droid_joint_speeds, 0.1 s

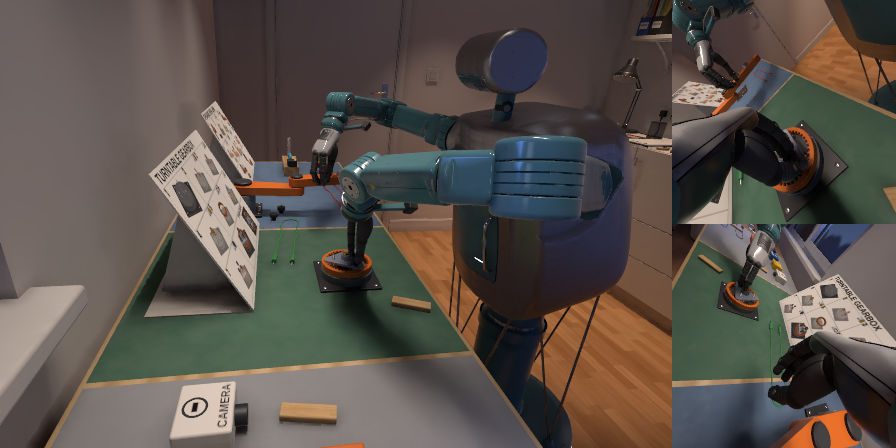R joints 120 74 -90 121 101 -61 -4, 501 -250 133, 0 0 -100, 63 78 0, 17, tips 15 31 125, 24 62 125, 6 63 125. L joints 127 42 -113 112 122 -44 -39, 476 83 68, 1 1 -100, 7 100 1, 17, tips 17 -30 124, 23 -63 125, 7 -62 125. Torso joints 128. Base. Camera 658 799 440, -17 -91 -38, -99 17 5

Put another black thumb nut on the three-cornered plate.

[-0.06, 0.00, -0.05, 0.00, -0.04, 0.06, -0.01, 0.82, 0.000, 0.000, 0.000, 0.000, 0.000, 0.000, 0.000, 0.000, 0.000, -0.53, -0.57, 0.47, -1.00, 0.53, -1.47, -2.09, 0.98, -0.015, -0.004, -0.004, 0.000, 0.000, 0.000, 0.000, 0.000, 0.000, 0.025, 0.000, 0.000, 0.00]
